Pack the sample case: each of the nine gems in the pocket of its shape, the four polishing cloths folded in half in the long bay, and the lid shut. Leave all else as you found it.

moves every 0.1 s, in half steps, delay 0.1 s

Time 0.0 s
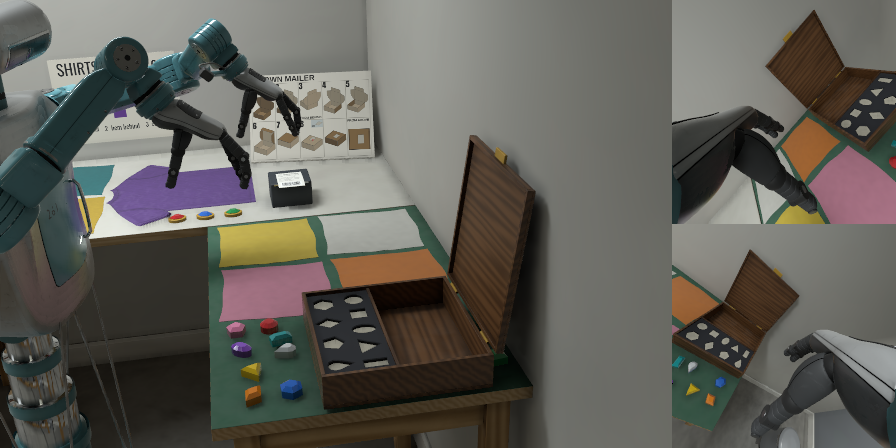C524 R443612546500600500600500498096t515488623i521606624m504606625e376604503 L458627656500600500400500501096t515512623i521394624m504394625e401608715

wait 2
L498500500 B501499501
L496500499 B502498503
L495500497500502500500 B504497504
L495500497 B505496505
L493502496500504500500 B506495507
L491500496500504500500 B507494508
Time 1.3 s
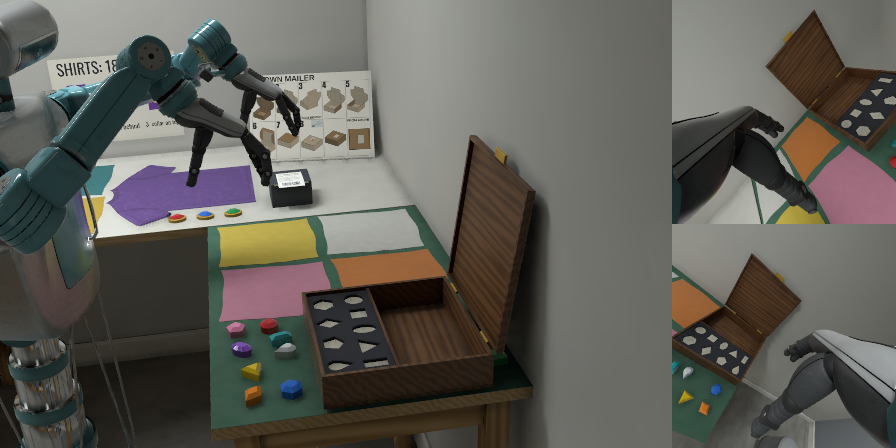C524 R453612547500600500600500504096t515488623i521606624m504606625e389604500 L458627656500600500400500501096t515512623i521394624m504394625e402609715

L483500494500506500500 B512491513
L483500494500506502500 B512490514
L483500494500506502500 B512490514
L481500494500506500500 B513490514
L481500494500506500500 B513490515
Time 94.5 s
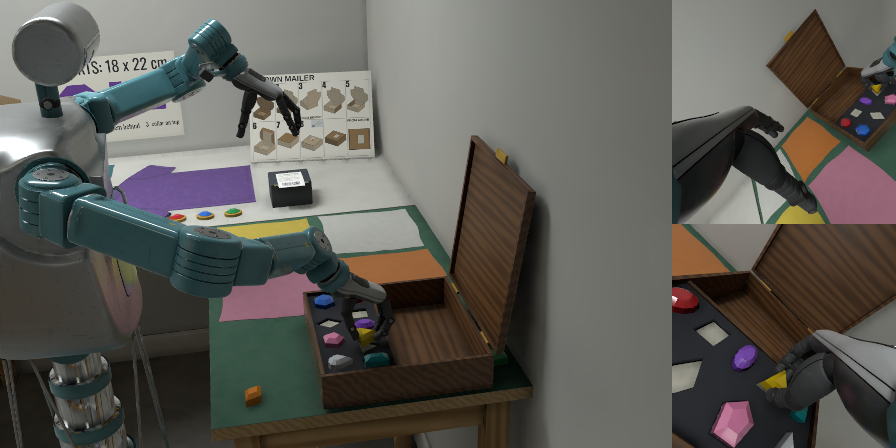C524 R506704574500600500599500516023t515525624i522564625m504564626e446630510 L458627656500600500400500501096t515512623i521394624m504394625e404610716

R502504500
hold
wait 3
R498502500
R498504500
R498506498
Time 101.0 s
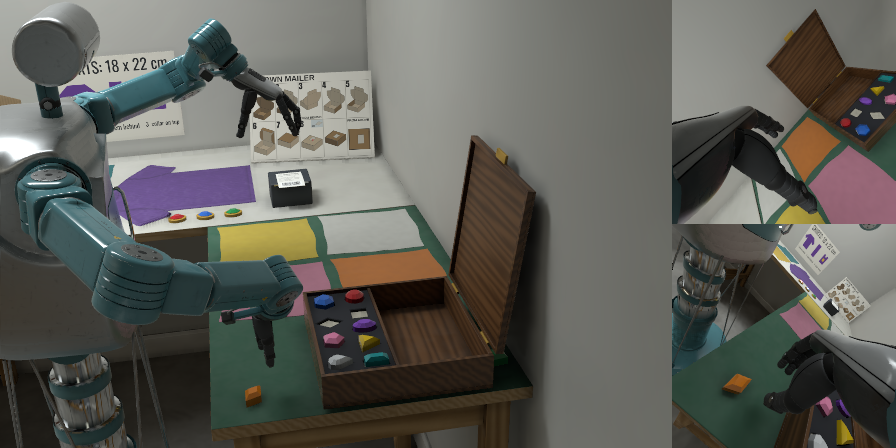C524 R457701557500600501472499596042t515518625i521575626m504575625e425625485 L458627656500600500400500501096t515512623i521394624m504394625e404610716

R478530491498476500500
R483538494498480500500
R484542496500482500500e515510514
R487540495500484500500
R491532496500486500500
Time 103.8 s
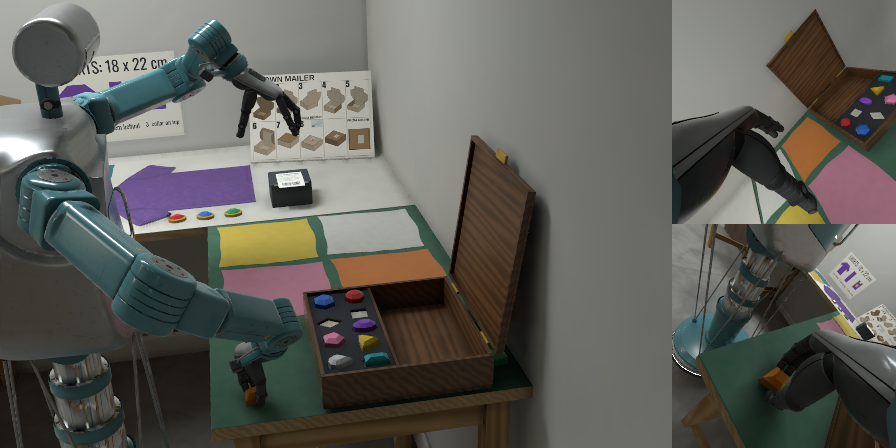C524 R451721554500600500450500587032t515524625i521571626m504571625e430632490 L458627656500600500400500501096t515512623i521394624m504394625e404611716

Rt500505500i500494500m500495500
Rt500501500i500499500m500495500
Rt500505499i500497499m500499500
Rt501509497i500495498m500499499
Rt501513496i499492498m500498498
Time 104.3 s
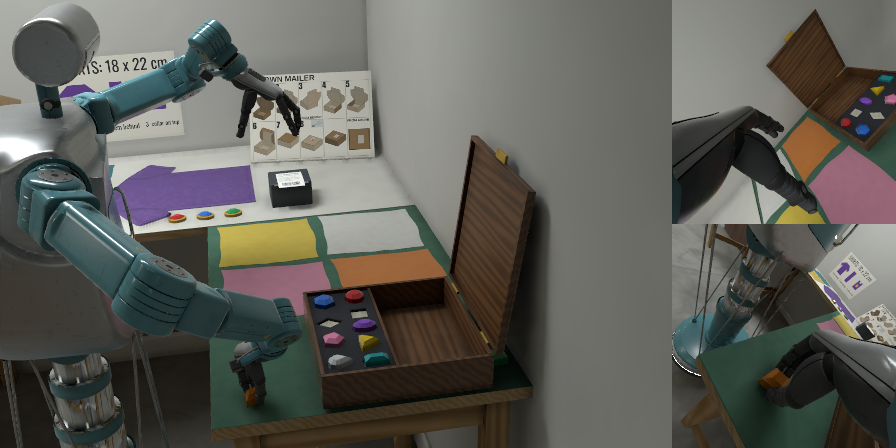C524 R451721555500600500450500587026t515526625i521567626m504567626e430632490 L458627656500600500400500501096t515512623i521394624m504394625e404611716

hold
Rm500496498
Rt501511498
hold
hold
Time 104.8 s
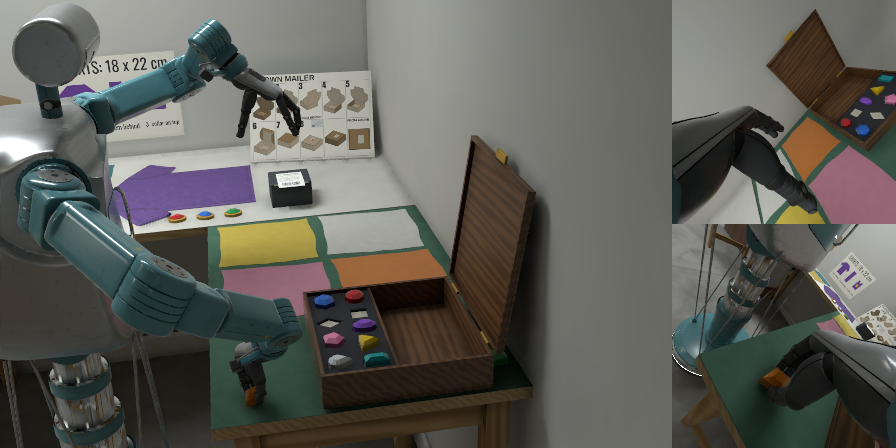C524 R451721554500600500450500587024t515528624i521567626m504567625e430632490 L458627656500600500400500501096t515512623i521394624m504394625e404611716

R500496500
R500492500
R500484500
R500476500
R502470502500502500500
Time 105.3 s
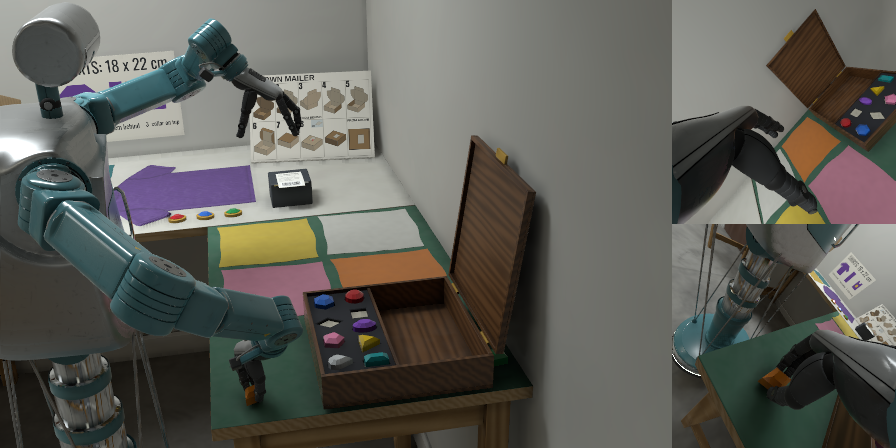C524 R451719554500600500450500587024t515527625i521567626m504567625e430632490 L458627656500600500400500501096t515512623i521394624m504394625e404611716

R503464505500504500500
R506458508500510500500
R508454510500514502500e495476493
R511452513500518502500
R513450515500520500500
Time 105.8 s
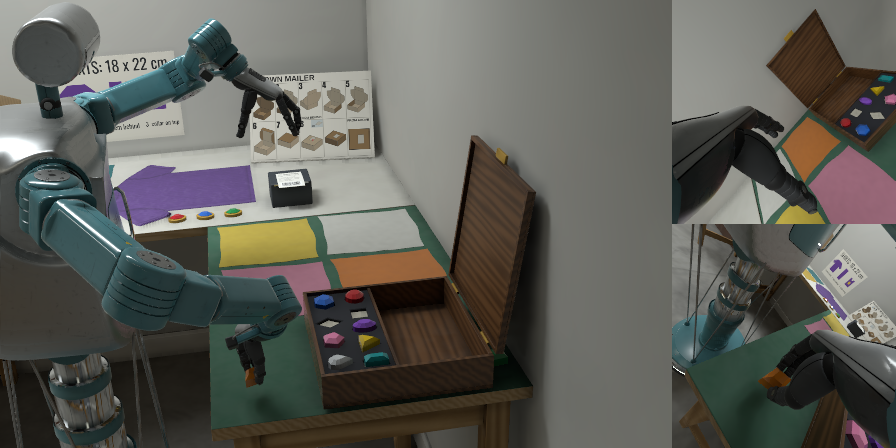C524 R453710556500600500456500590024t515527625i521567626m504567625e428627487 L458627656500600500400500501096t515512623i521394624m504394625e404610716

R516454518500524500500
R521460523500524500500
R528472531500526500500
R534482539500528500500
R539492546500528500500
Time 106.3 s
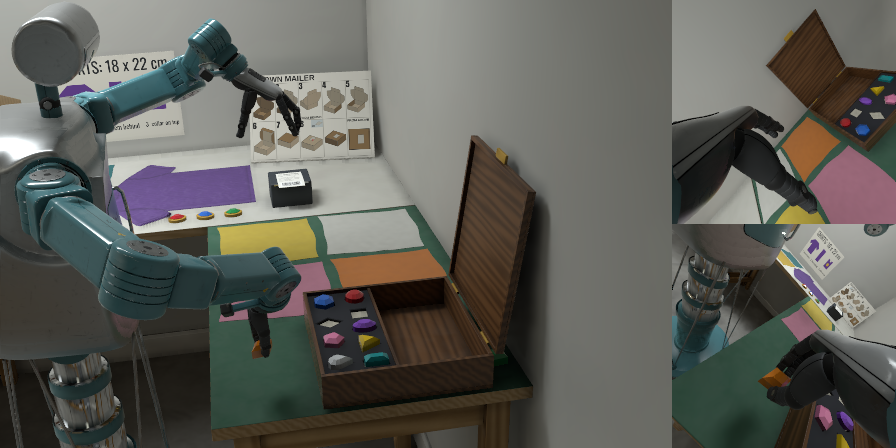C524 R458699561500600500476500597024t515527625i521567626m504567625e427623486 L458627656500600500400500501096t515512623i521394624m504394625e404610716

R544498549500530500500
R546500552500530500500
R544500551500530498500e535490537
R542500551500530498500
R544500549502530500500
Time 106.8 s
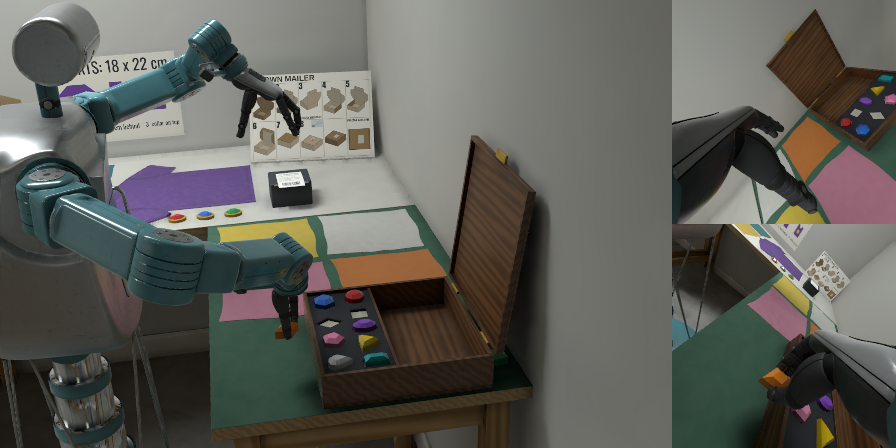C524 R469698574500600500502500600024t515527625i521567626m504567625e436623494 L458627656500600500400500501096t515512623i521394624m504394625e404610716

R544500549502530500500
R544500549500532498500
R541500546500530498500t500511497i500492498m501497500
R535504543500524500500e527488545
R529510533500518500500
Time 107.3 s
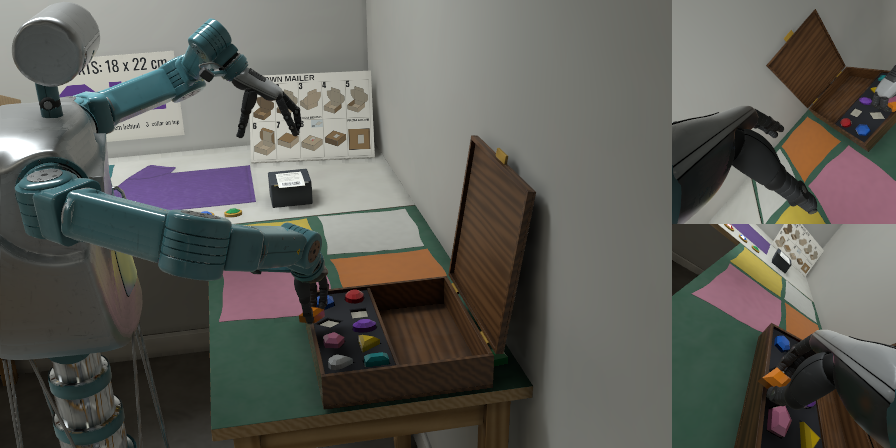C524 R481698588500600500531500595024t515527625i521567626m504568625e446620508 L458627656500600500400500501096t515512623i521394624m504394625e404610716

R523512526500514500500
R516516518500510500500
R513518513
R510518510500504498500
R508514510
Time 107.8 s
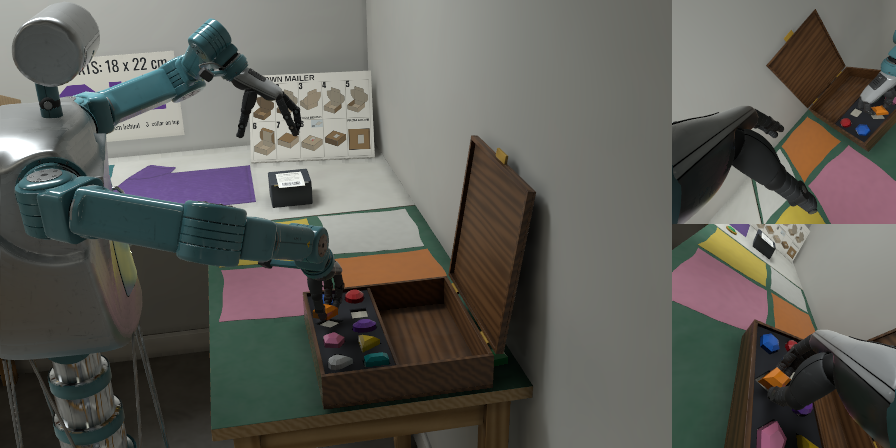C524 R486701593499600500540500592024t514528624i521567626m504568626e448621514 L458627656500600500400500501096t515512623i521394624m504394625e404610716

R507510506
R503504505500502500500
R502502502
hold
hold
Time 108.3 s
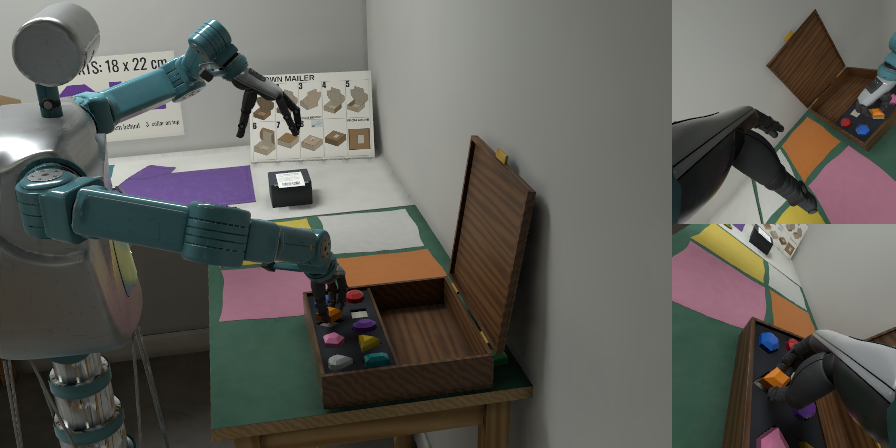C524 R488704595500600500542500591024t514528624i521567626m504568626e449622516 L458627656500600500400500501096t515512623i521394624m504394625e404610716

hold
hold
R498504500500504500500
R498506502500508500500t502511498
R498506502
R500506500m500496498
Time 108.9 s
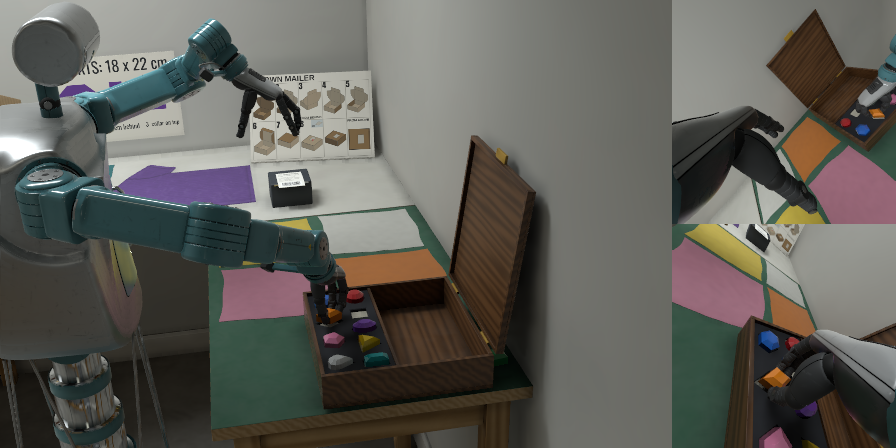C524 R487704595500600500545500589025t514527625i521567626m504568626e449622516 L458627656500600500400500501096t515512623i521394624m504394625e404610716

R500508500
R500508500
hold
R500502500
hold
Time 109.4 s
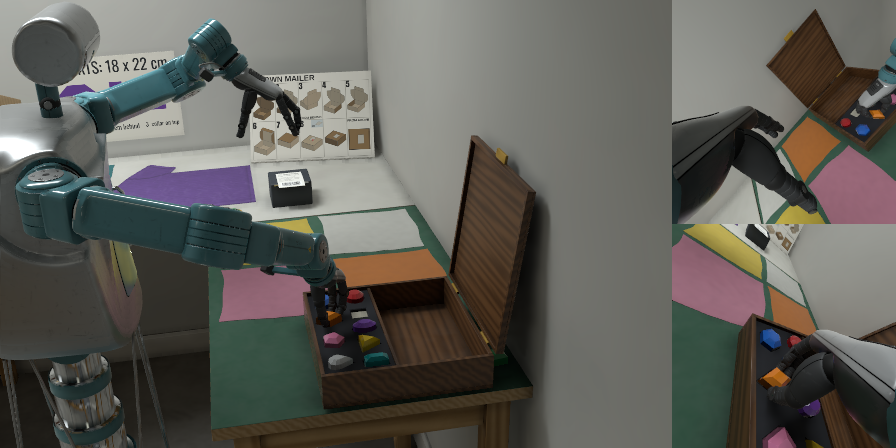C524 R487706595500600500545500589024t515527625i521567626m504567625e449623516 L458627656500600500400500501096t515512623i521394624m504394625e404610716

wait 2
R500500500t501506499i500496499m500498500
Rt500499500i500499500m500499500
Ri500501500m500501500
Rt500499500i500502500m500502500
Rt500499500i500503500m500503500
Rt500498500i500503500m500503500
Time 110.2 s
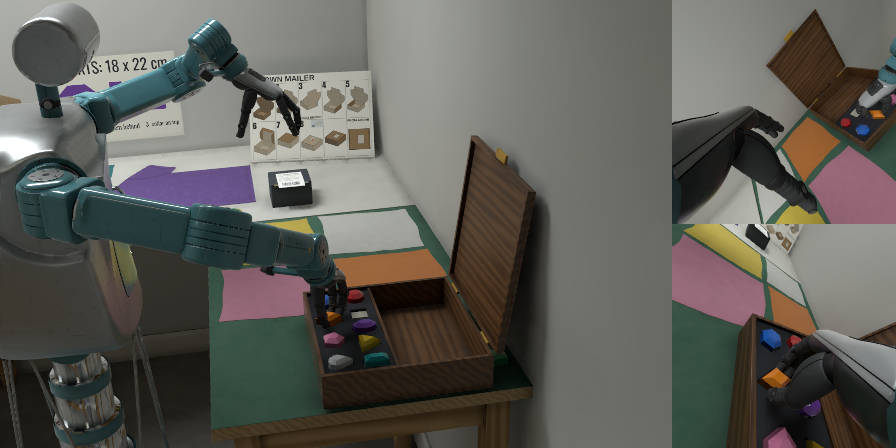C524 R487706595500600500545500589028t515525625i521568626m504568625e449623516 L458627656500600500400500501096t515512623i521394624m504394625e404610716

Rt500495500i500504500m500504500
Rm500502500
hold
Rt500499500
hold
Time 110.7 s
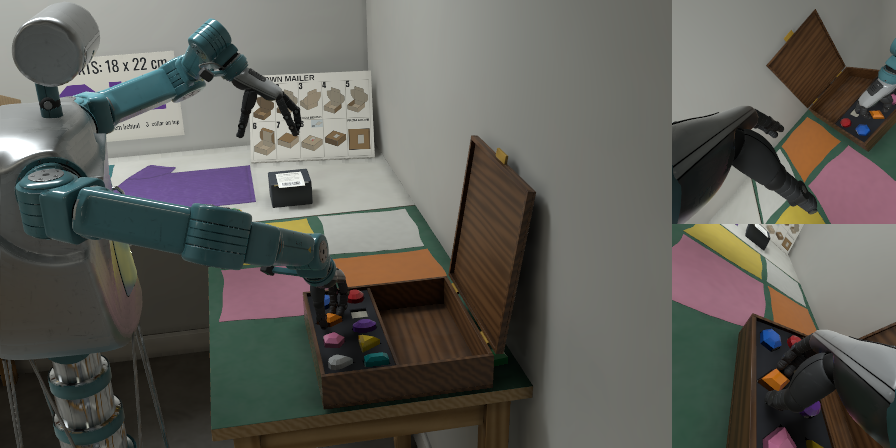C524 R487706595500600500545500589037t515521625i521573626m504572625e449623516 L458627656500600500400500501096t515512623i521394624m504394625e404610716

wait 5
R500498500 L502500498496498499500
R500494500 L507502497493496496500t500498501i500502501m500503500
R500490500 L515504497485492494500t500492501i500508501m500508500
R500486500 L521504497479490491500t500489501i500511501m500512500
R500482500 L526504496474486488500t500488500i500513500m500512500
R500478500 L528506492470484487500t500488500i500511500m500512500
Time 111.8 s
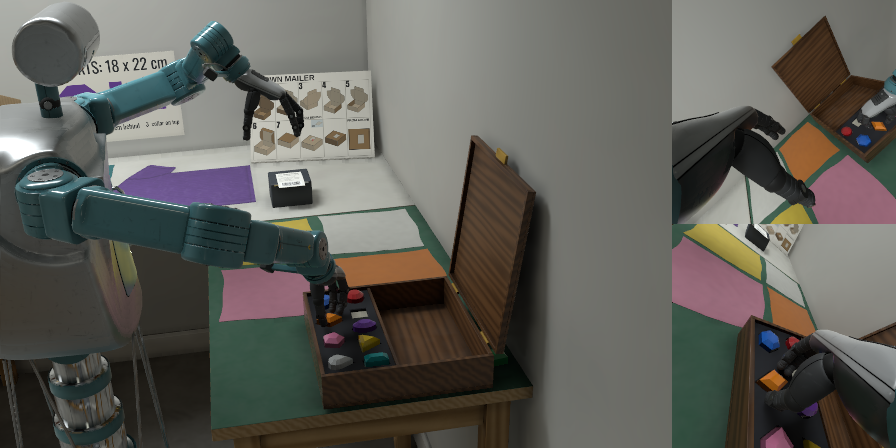C524 R487704595500600500545500589037t515521625i521573626m504572625e449623516 L461628655504599490400504496088t515505624i521402626m504401625e403613717

R501474496 L530508493468484487500t500495500i500502500m500502500
R500470490500498500500t500499500i500501500m500501500e495478487 L530508493468484487500t500484500i500509500m500506500
R499464479500496498500t500494500i500507500m500507500e492474482 L531508491468484487500t500497500i500503500m500503500
R498456471498494498500e483476465 L531508491468484487500t500491500i500506500m500504500
R497452458498492498500e477482456 L531508491468484487500t500504500i500499500
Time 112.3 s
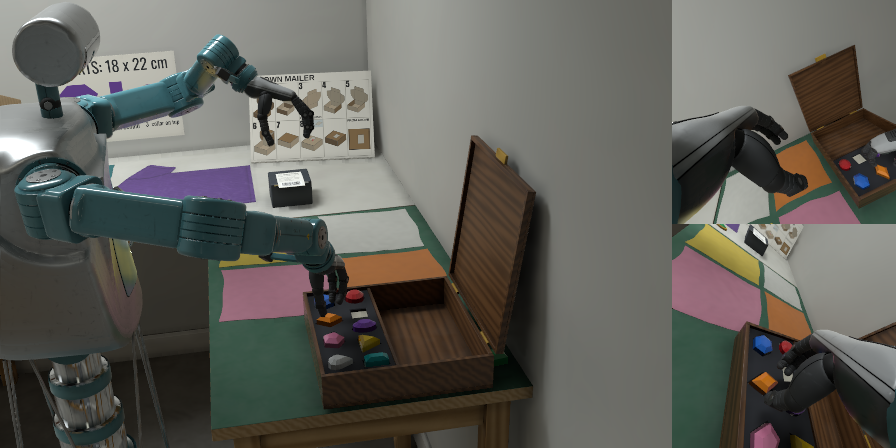C524 R487697593501600500544500590040t515519625i521574626m504574625e448618513 L470629652519592465403512479059t515488624i521415626m504412625e401622719

R496452446498490498500e471484448 L530510493468484487500
R497454434499488496500e464486442 L531508491468484487500i500498500
R497458425499484496500e459494439 L529508490468484487500
R496462417499484496500e453500438 L531510491468484487500e495540495
R496462411499482496500e448502439 L531510491468484487500t500501500e496538491
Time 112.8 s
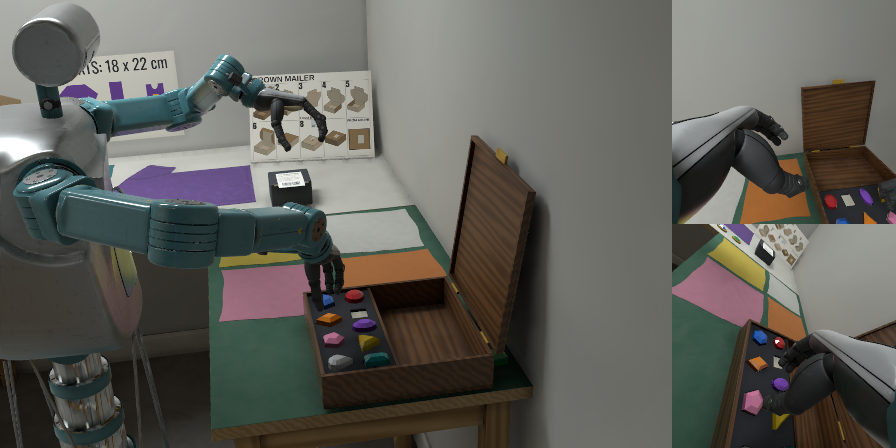C524 R486685578504600499535499594049t515515625i521580626m504579625e439614499 L478630649535575444409514462063t515492624i521414626m504414625e400632719

R494462408499482496500 L531510489469482485500e499540487
R495464406497482495500 L529512488468482487500e502546482
R497464407497482495500 L531510489468484487500
R499462407497482493500 L531510489468484487500
R496464409499482494500 L531512489470484487500
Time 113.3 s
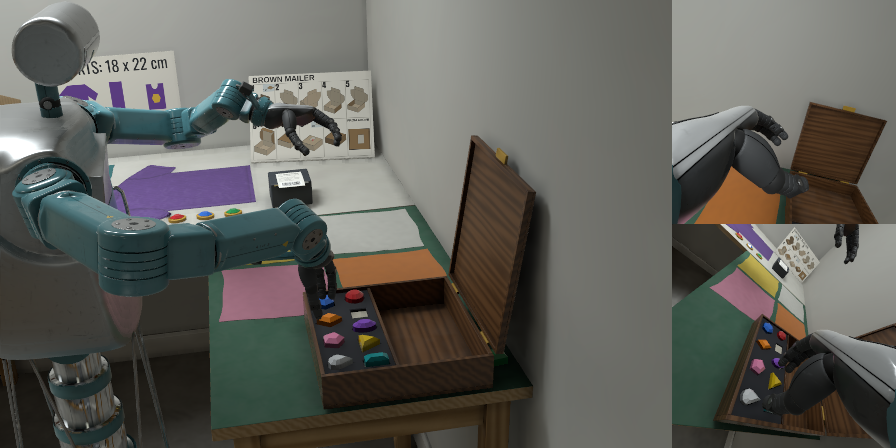C524 R485675554509600499519499598049t515515625i521580626m504579625e425615485 L487632645552552432417511445064t515492624i521414626m504414625e399643715

R496464409499482496500 L531510489470484487500
R497464407497482495500 L527510488472484487500
R496464409497482493500 L525510491476486490500
R496466417497484495500 L516506491481490492500
R498472430499486496500 L511502496489494495500
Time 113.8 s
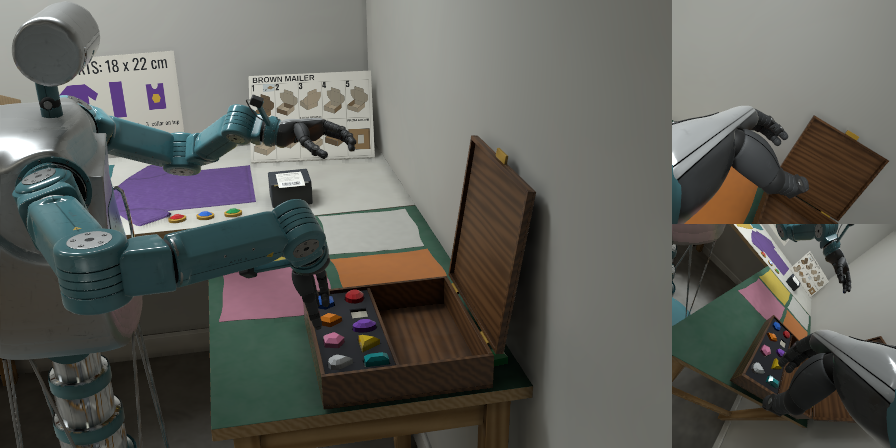C524 R484665530515599501503499600049t515515625i521580626m504579625e414616478 L495634642566528430426503432064t515493624i521414626m504414625e401656706

R499480451498490498500 L506502499495496497500
R499488469498494498500
R499494485498496500500 L500502500500500500500
L498500500
hold
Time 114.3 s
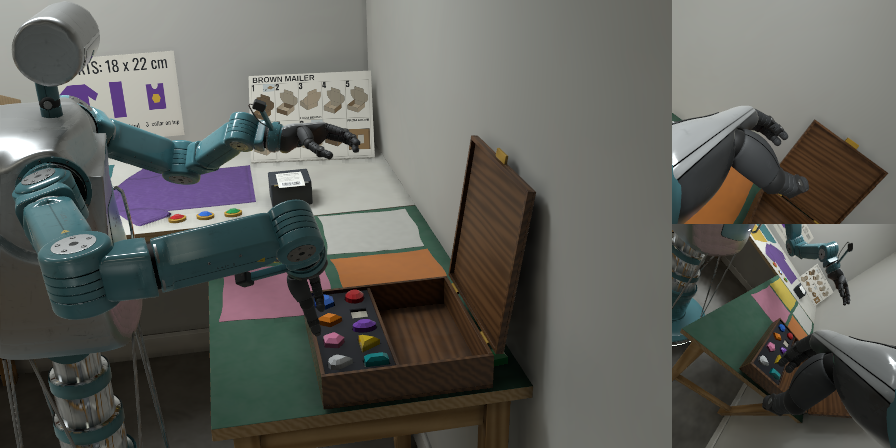C524 R483660518518598501494500600049t515515625i521580626m504579625e412616476 L497634642569522431429501430064t515493624i521414626m504414625e401659703

L500500500
hold
R500504500 L500504500e501512494
R502518500e502522500 L502516500e498550471
R502534500e502542498 L502534498e498588448
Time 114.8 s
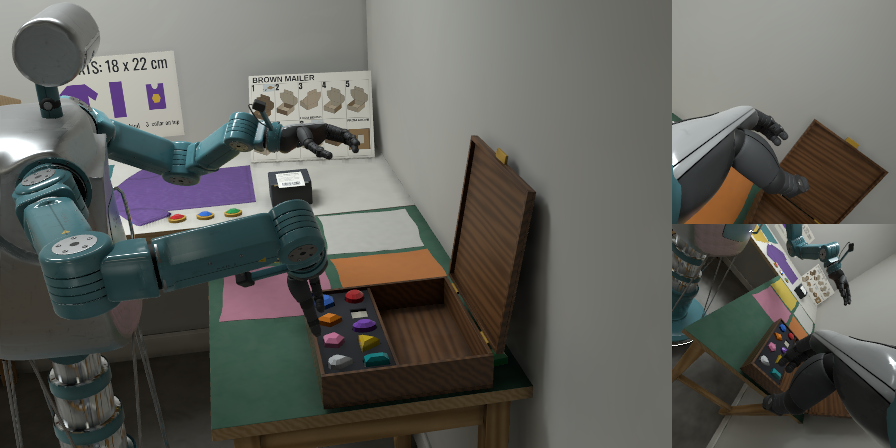C524 R483661518517598501494500600049t515515625i521580626m504579625e412616476 L496635642568522431429501430064t515493624i521414626m504414625e401659703

R502548500e502556498 L502550498e496604437
R500556500e502560498 L502558500e494604437
R500554500500500502500e502556498 L502554500e497592444
R500548500e502550498 L500548500e501580453
R500544500e500548498 L500544500e504572456
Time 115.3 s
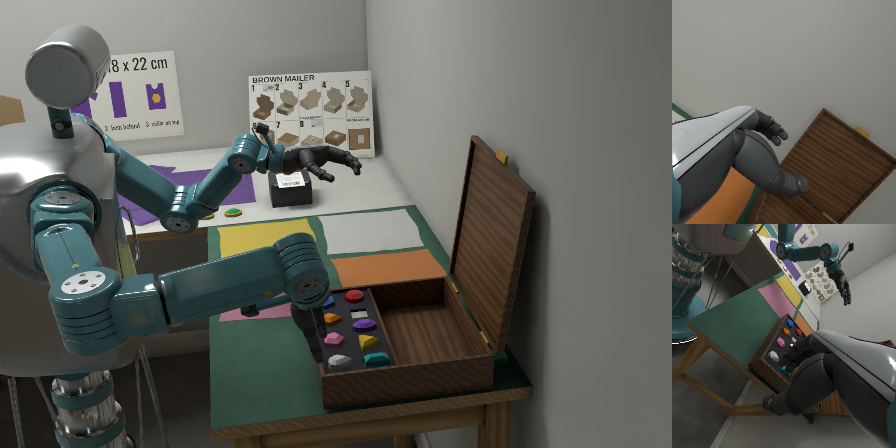C524 R484674518517599501494500600049t515515625i521580626m504579625e413630476 L497648642568522430428501430064t515493624i521414626m504414625e399684688

R500544500e498548498 L500544500e502570455
R500542500e498546498 L500542500e503566451
R500538500e498542498 L498536500e506564446
R498526500500500498500e498540498 L498524500e513556443
L498510500e510534449
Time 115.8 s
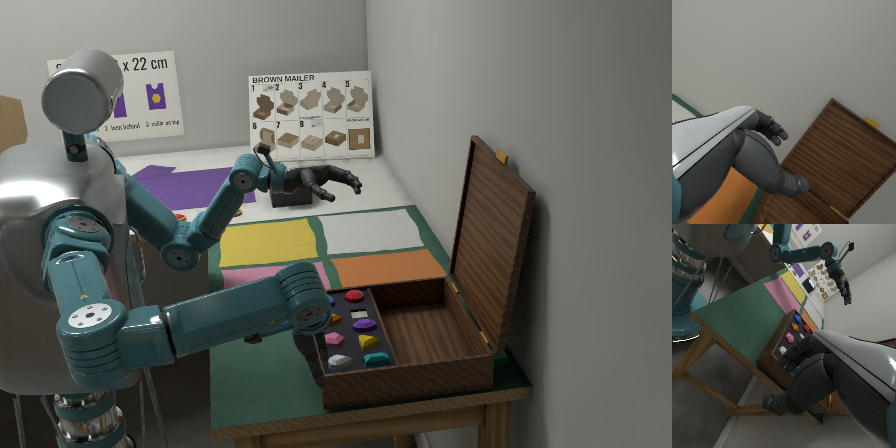C524 R484685518517599501494500600049t515515625i521580626m504579625e413644475 L497659642568522430429501430064t515493624i521414626m504414625e401705673

Le503510470
R500496500
L500502500
hold
hold
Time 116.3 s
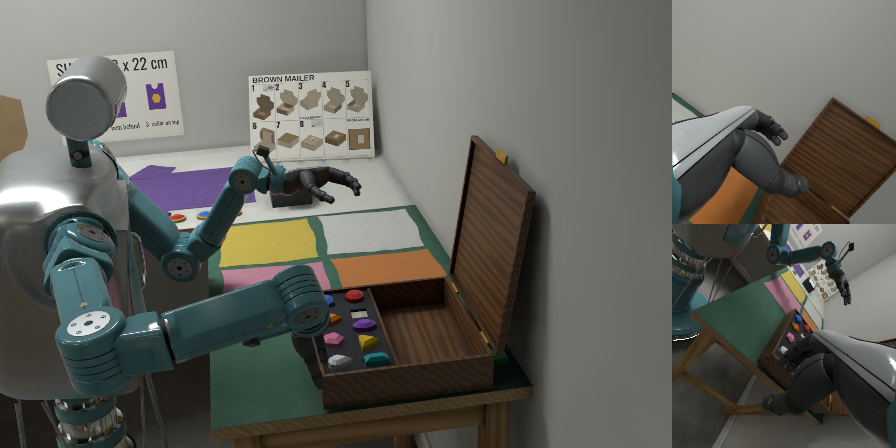C524 R483685518517598501494500600049t515515625i521580626m504579625e412645475 L497659642568522431429501430064t515493624i521414626m504414625e401706669

Le501496523
Le504486563
L500500500e508474590
Le509464596
Le509456594
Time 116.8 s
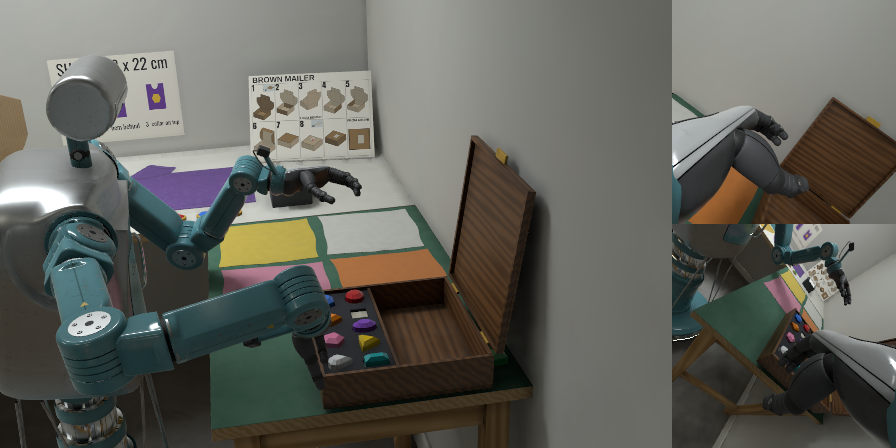C524 R483685518517598501494500600049t515515625i521580626m504579625e413645475 L497659642569522431429501430064t515493624i521414626m504414625e403701685

Le508448588
Le508442582
Le510436574
Le509432568
Le509428560
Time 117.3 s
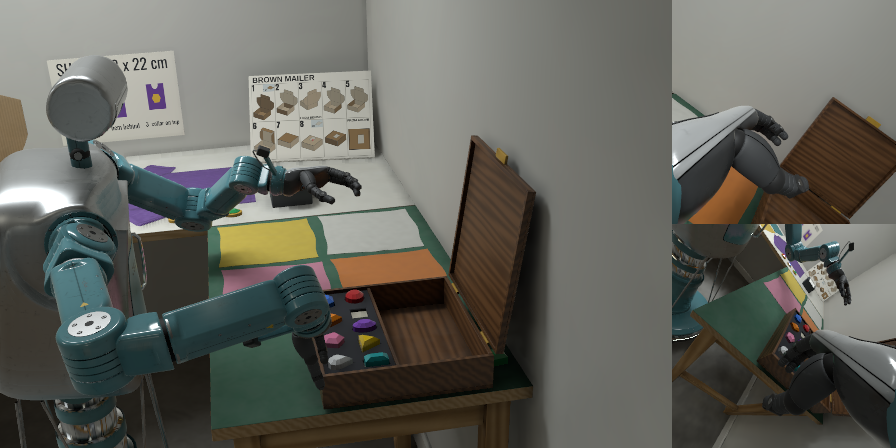C524 R483685518517598501494500600049t515515625i521580626m504579625e413645475 L497659642569522431429501430064t515493624i521414626m504414625e405689702

Le509426551
Le506446534
hold
hold
hold
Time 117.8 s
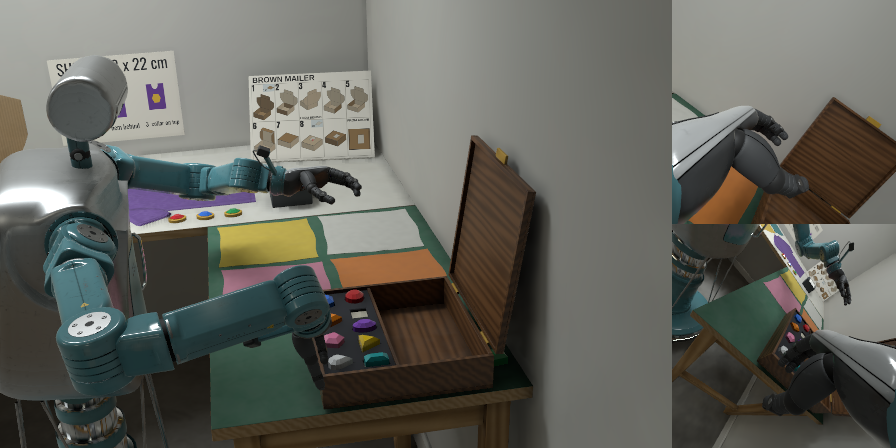C524 R483685518517598501494500600049t515515625i521580626m504579625e413645475 L497659642568522431429501430064t515493624i521414626m504414625e407675712

B501500500
B507496504
B519490510
B533484517
B544480522
B550477525
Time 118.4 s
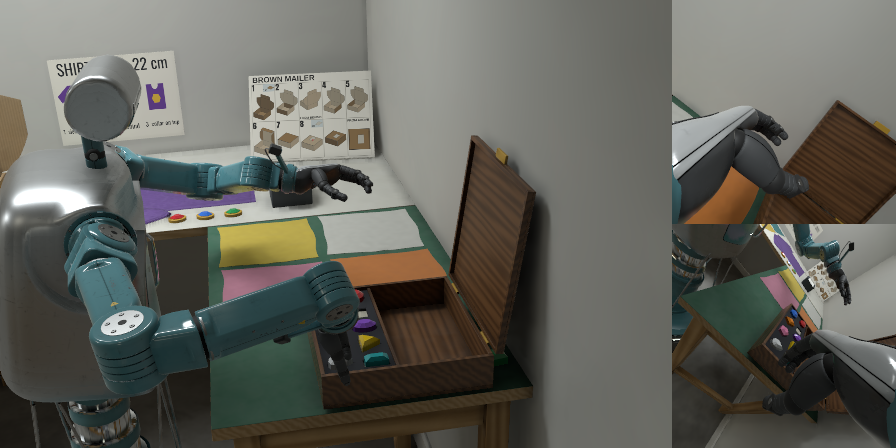C524 R497685520518598502491500600049t515515625i521580626m504579625e424645475 L506659644571522433431501427064t515493624i521414626m504414625e412675712

B551476526
L500500500 B548478525
B540482521
B528487514
B514493507
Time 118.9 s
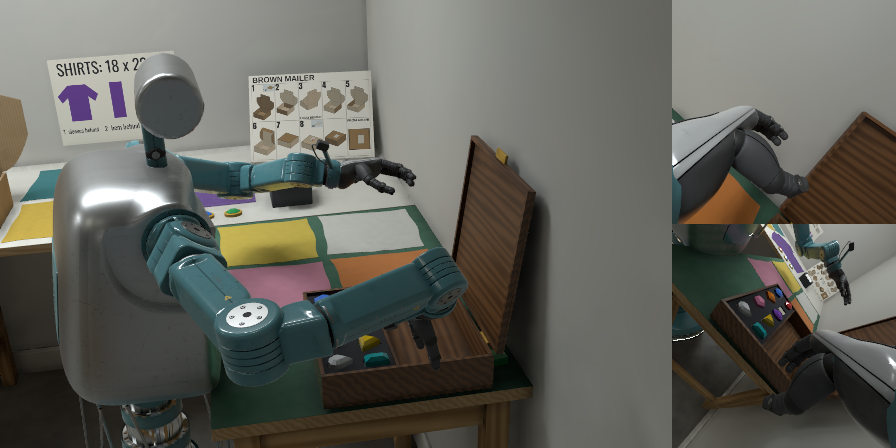C524 R532686529517599503482500598049t515515625i521580626m504579625e464645477 L529659653576522440438501422064t515493624i521414626m504414625e429675712

hold
hold
hold
hold
hold
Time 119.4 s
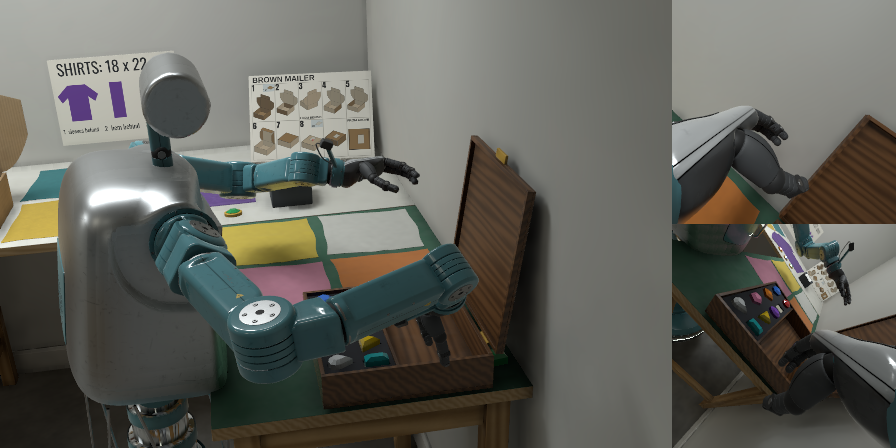C524 R533685529517598503481500598049t515515625i521580626m504579625e469645478 L530659654577522440438501421064t515493624i521414626m504414625e432675712

hold
L500500500
L507500497
L513500495500502500500t500498500i500502500m500503500
L523500489500504500500t500492500i500508500m500508500
L535500483500506502500t500488500i500511500m500512500
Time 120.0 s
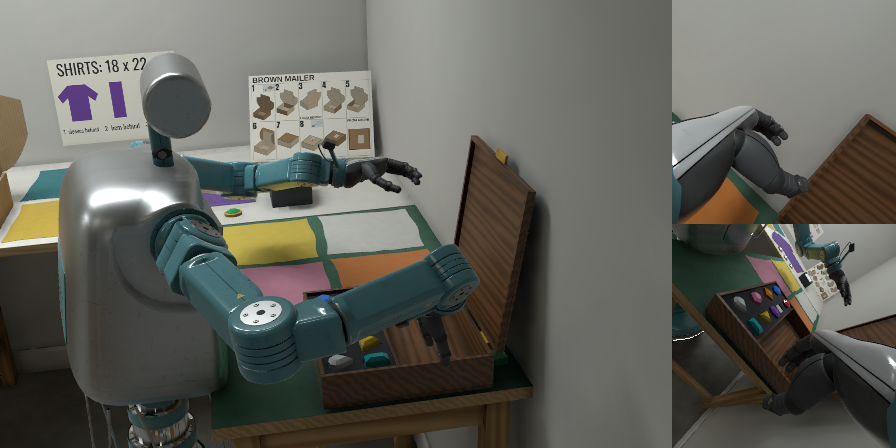C524 R534685529517598503481500598049t515515625i521580626m504579625e469645478 L532659653576522439438501422062t515492624i521415626m504415625e434675711

L546498478498508502500t500489500i500511500m500511500
L551498477498508500500t500494499i500504499m500502499
L552500477498508500500t500501500i500502500m500502500
L552500477500508502500t500501500i500501500e534482475
L555498476500508502500t500491498i500508499m500505499e537478474
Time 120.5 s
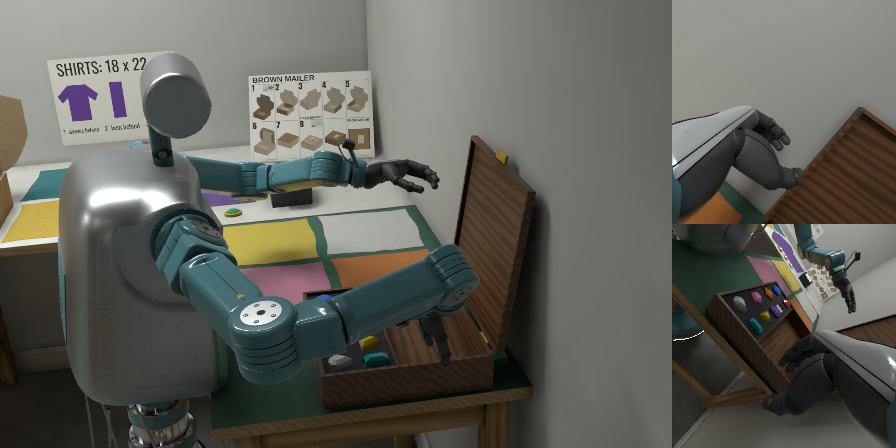C524 R534685529517598503481500598049t515515625i521580626m504579625e469645478 L543659648572522434433500426041t515481624i521426625m504425625e440674705

L553498475500508500500t500498500i500502500m500502500e535480471
L549500474498508500500t500495500i500503500m500502500
L543498475498506500500t500502501i500497501m500499501
L532500477500504502500i500498500
L522500476t500502500
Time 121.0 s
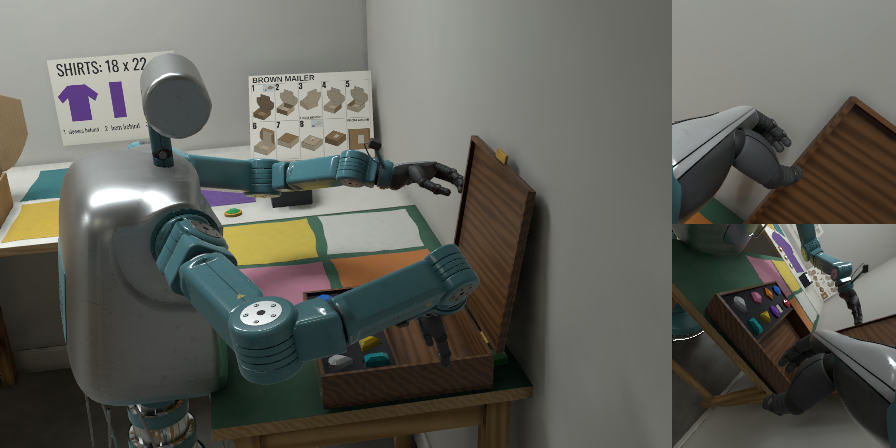C524 R534685529517598503481500598049t515515625i521580626m504579625e469645478 L556659641567522429428499431033t515477624i521429625m504428625e449669697

L514500476500502500500
L507500477
L505500477
L505500479
L504500481
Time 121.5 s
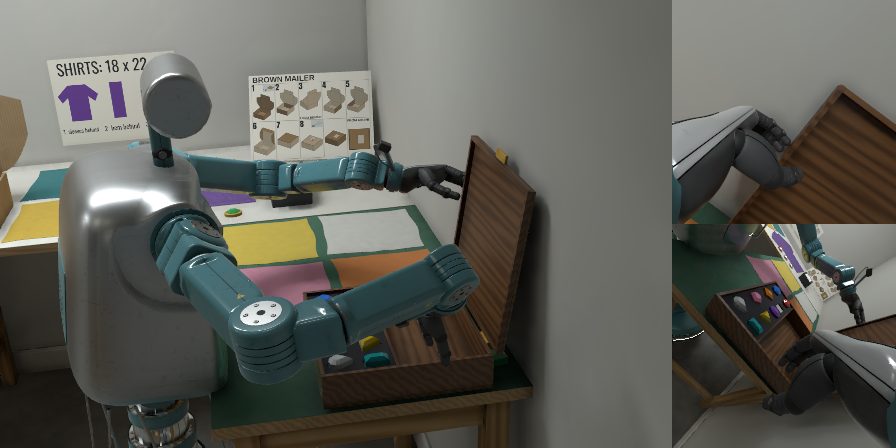C524 R534685529517598503481500598049t515515625i521580626m504579625e469645478 L560659635566522428427498432036t515479624i521427625m504427626e453669692

L504500482e507496489
L504502484e507496489
L504500484e504498491
L503502488e504500493
hold
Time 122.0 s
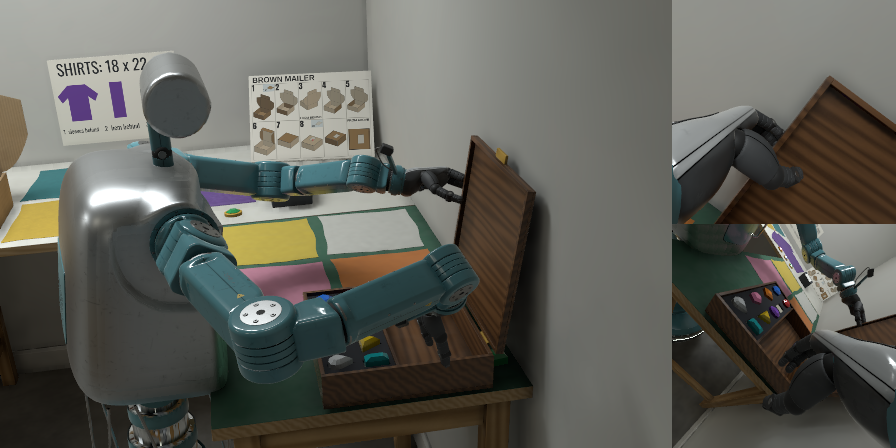C524 R534685529517598503481500598049t515515625i521580626m504579625e469645478 L560659630566522428427498432036t515479624i521427625m504428625e455668688

L501500496
L500500498500500500500
Lm500498499
hold
Lm499498500
L498500500t500499500m500499501
L498500502500502498500t500494499i500504499m500501500
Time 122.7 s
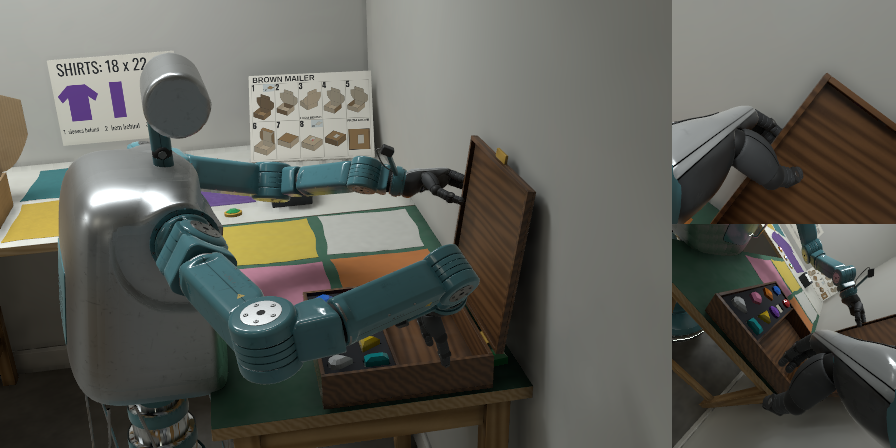C524 R534685529517598503481500598049t515515625i521580626m504579625e469645478 L560659629566522428427498432036t515479624i521427625m504428624e455668688

L493500503501504496500t501486497i500509498m500504499
L489498504501504494500t502477494i500515497m500508498
L487498503502504492500
L485498501502506492500t502483494i499511497m500506498
L484500500504506491500t500494498i499505498m500502499
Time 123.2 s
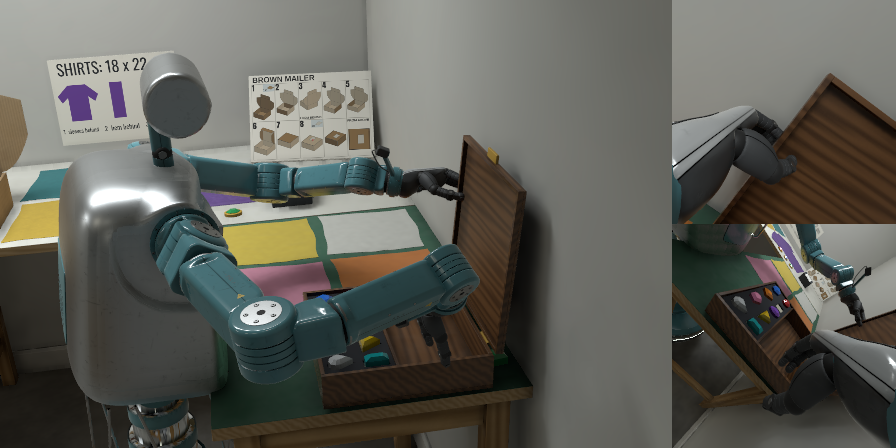C524 R534685529517598503481500598049t515515625i521580626m504579625e469645478 L559658630565520427425502434008t517459620i521439623m504434623e453670690

L482500500504506491500t500498500i500506499m500504500
L480500499502506490500t499505503i500502500m500501501
L480500499502508490500t499506503
L480500499504508491500i500501501
L480500497504508491500t499504502i500500501m500500501
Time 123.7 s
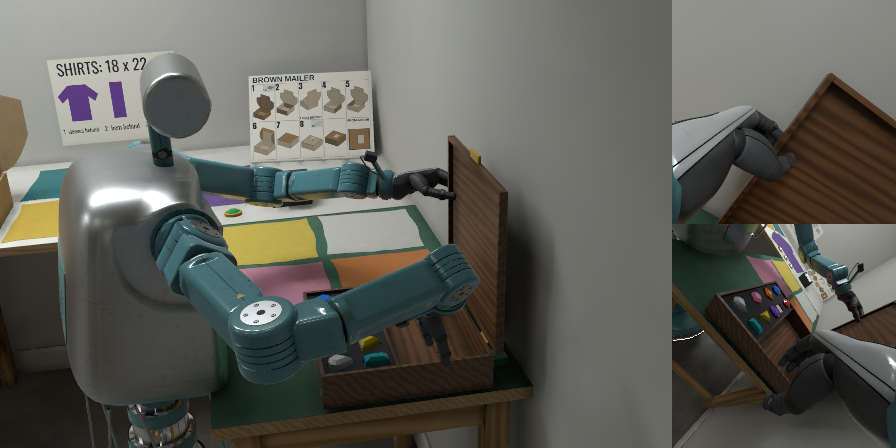C524 R534685529517598503481500598049t515515625i521580626m504579625e469645478 L554658629562517423422510439006t516460621i521440623m504437623e450673693

L482500500504506491500t499503501i500499501
L482502498504506491500t499505502i500498501m500499502
L488502499502506492500t499507502i500496501m500498501
L494500499t500508502
hold
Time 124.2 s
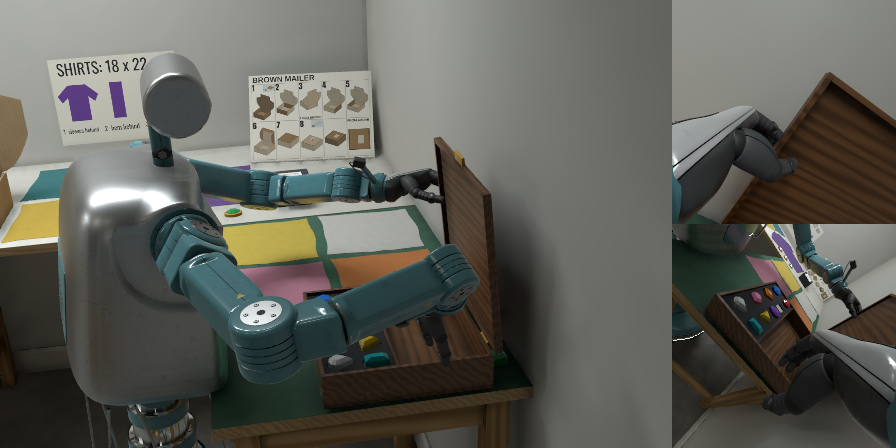C524 R534685529517598503481500598049t515515625i521580626m504579625e469645478 L549658629558514420419519444016t515467624i521436625m504436625e446677696

Li500499500
Lt500501500
L498500500
L494502501503502497500
L487502501504504493500e491502510
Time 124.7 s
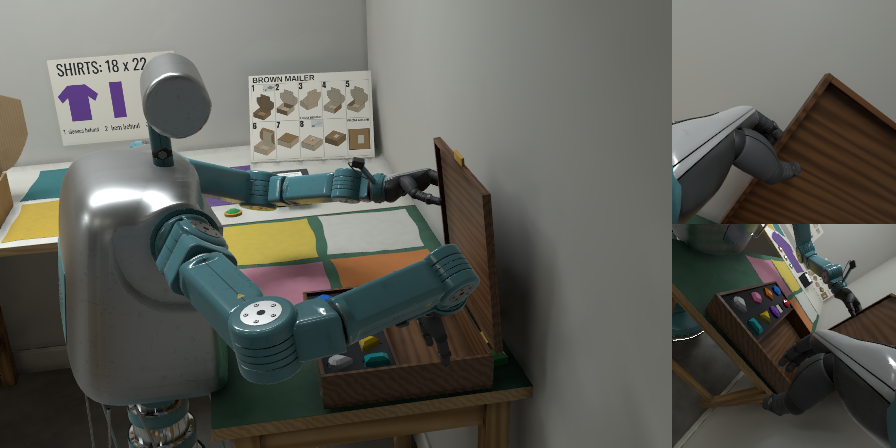C524 R534685529517598503481500598049t515515625i521580626m504579625e469645478 L548658629558514420419519444021t515472625i521435625m504435625e446677696

L480502499504506491500
L474504498507508489500
L472506498507510485500
L470506497508512483500t500499500i500501500
L468508497510512484500
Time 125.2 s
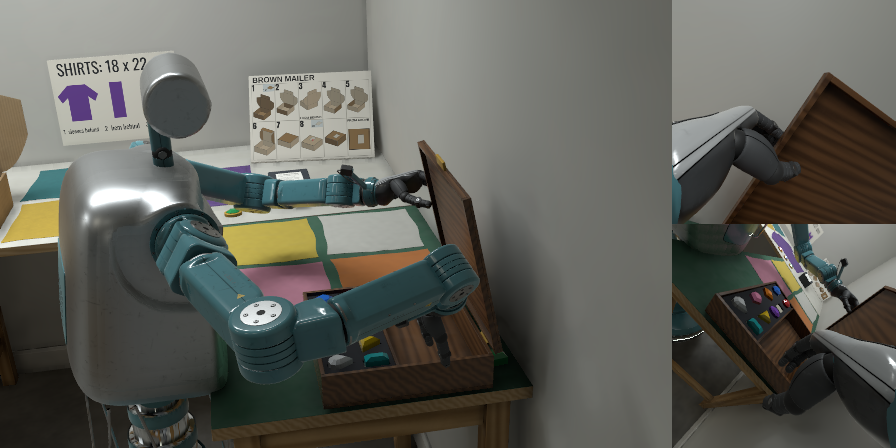C524 R534685529517598503481500598049t515515625i521580626m504579625e469645478 L542659628554513417418530451022t515472625i521435625m504435625e442679699

L466510498510512484500
L466510496510512484500
L467512499510510484500
L468514497512510484500
L468516497512510484500m500501500
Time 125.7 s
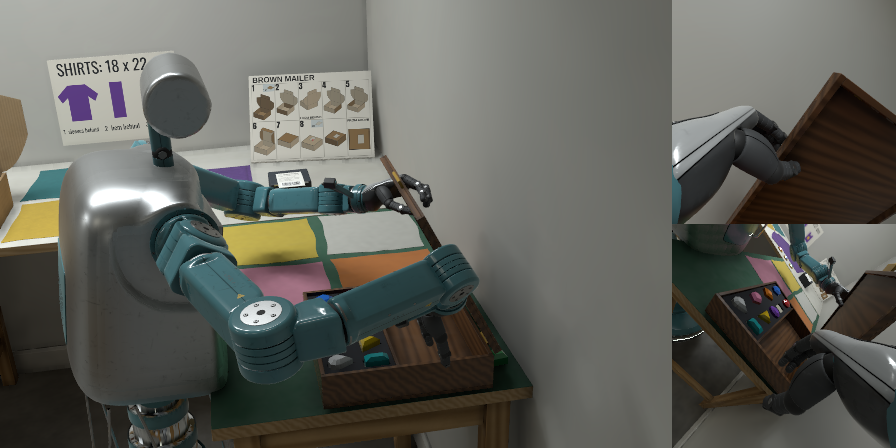C524 R534685529517598503481500598049t515515625i521580626m504579625e469645478 L532662628547514413420548464021t515471625i521436625m504435625e434686702

L468516497512510484500
L468518497512510484500
L470518497512508484500
L472518498512508484500
L472520498512508484500t500498499
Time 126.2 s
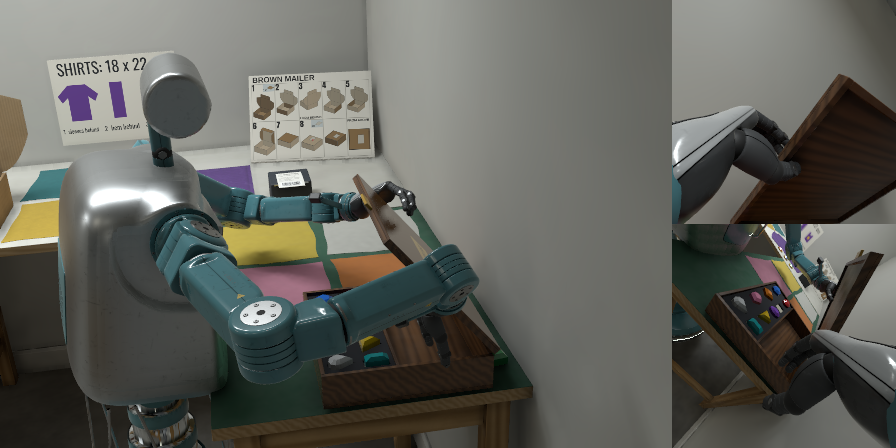C524 R534685529517598503481500598049t515515625i521580626m504579625e469645478 L525667627542517411425561475021t515472625i521436625m504436625e429690703

L472522498512506484500
L472524498514506485500
L476522499512506484500
L485512501509504490500
hold
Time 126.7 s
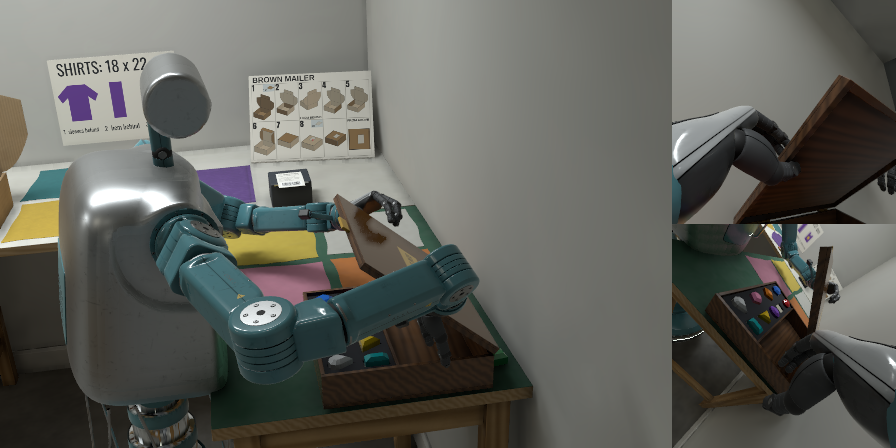C524 R534685529517598503481500598049t515515625i521580626m504579625e469645478 L518673626540520411433573487021t515472624i521436625m504436625e423695702

L500500502500500500500t499498500
hold
Lt499497500
R504500501 L498502500502502498500
R509500504 L492508500507504495500
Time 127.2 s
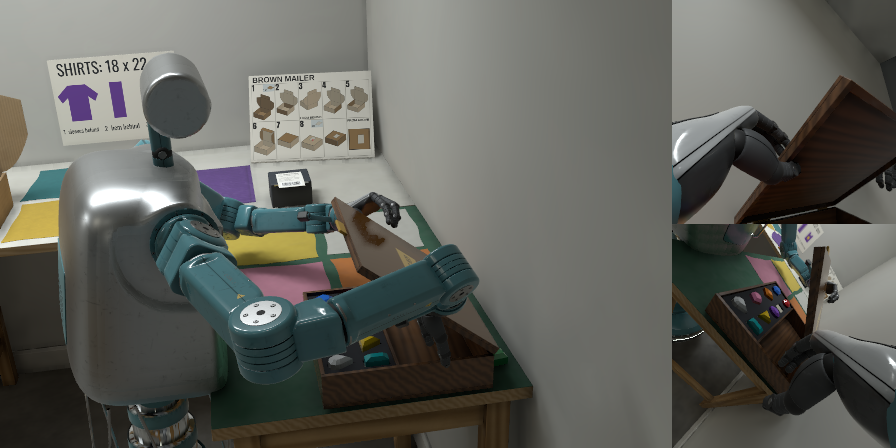C524 R534685529517598503481500598049t515515625i521580626m504579625e469645478 L517673626540521411434574487021t515472625i521436625m504436625e423696701

R521498507i500499500 L486516499514506493500i500499500m500499500
R536498512500502500500 L482518498516508493500
R550498516 L482520496516508491500t500499499
R559498520500502502500 L485520494516508491500
R563496521500504502500 L485520494516508491500t500500499i500499500m500499500
